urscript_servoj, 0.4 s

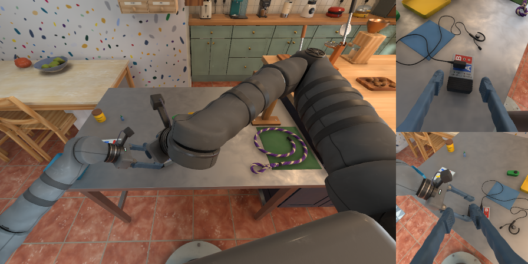R joints 95 24 -90 143 -165 105 58, 406 38 242, 62 37 -69, 51 -86 0, 30. L joints 30 41 -40 114 -128 77 -52, 485 68 57, 18 -70 -69, -97 -24 0, 71. Camera 97 -19 606, 65 -17 -74, -25 -97 0
servoj([1.6635, 0.4160, -1.5747, 2.4973, -2.8779, 1.8324, 1.0066]) # right
rq_move(193) # right
servoj([0.5203, 0.7141, -0.7008, 1.9876, -2.2325, 1.3453, -0.9017]) # left
rq_move(110) # left

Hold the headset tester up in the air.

servoj([1.6801, 0.3969, -1.5897, 2.4996, -2.8637, 1.8418, 1.0290]) # right
servoj([0.5195, 0.7149, -0.7005, 1.9902, -2.2352, 1.3449, -0.8989]) # left
